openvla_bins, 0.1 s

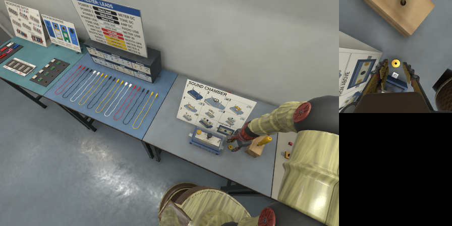R 400 205 955, 0 47 88, 10 88 -47, 46. Base. Camera 987, 0 -48 -88

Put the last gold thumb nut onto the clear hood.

128 131 133 128 128 128 88 128 128 128
